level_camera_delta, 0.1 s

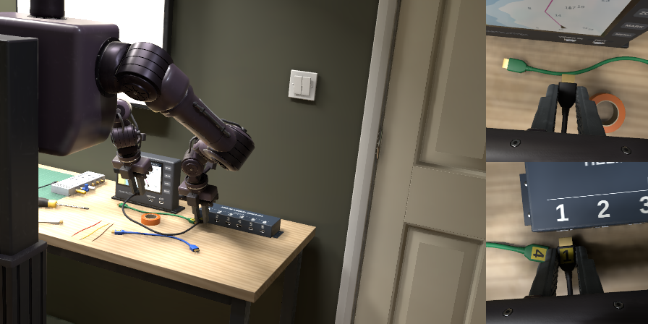R -71 690 1792, 14 94 31, 92 -1 -40, 19. L -276 631 1838, 17 91 37, 92 -1 -40, 19. Base. Camera 1466, 2 27 96, 100 -8 0

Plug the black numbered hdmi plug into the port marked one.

R503500505500500500483 L500500500500500500481
